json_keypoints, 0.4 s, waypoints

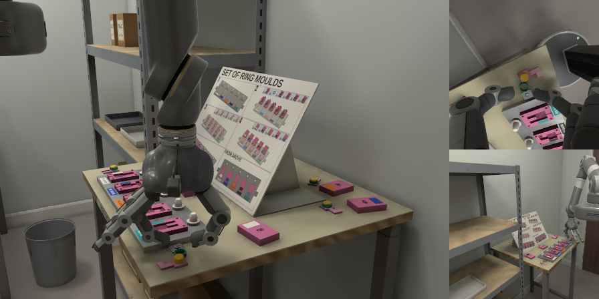R 319 -236 26, -1 1 -100, -88 47 1, 33, tips 0 -29 158, 30 125 157, 0 27 160, -30 125 157. Base. Camera 95 -827 376, 45 85 -28, 89 -46 0
{"arm": {"points": [320.5, -236.8, 145.6, 342.6, -248.4, 25.3, 296.3, -223.5, 25.9], "thumb": [0.0, -29.2, 158.1], "index": [30.3, 124.8, 156.8], "middle": [0.0, 26.6, 160.0], "ring": [-30.3, 124.9, 156.6]}, "base": [0.0, 0.0, 0.000]}

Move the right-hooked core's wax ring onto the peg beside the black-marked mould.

{"arm": {"points": [320.1, -233.3, 124.7, 343.4, -244.0, 4.6, 296.4, -221.9, 4.7], "thumb": [0.0, -29.2, 157.6], "index": [30.3, 125.1, 156.8], "middle": [0.0, 27.0, 160.1], "ring": [-30.3, 124.8, 156.4]}, "base": [-0.2, 0.0, 0.000]}
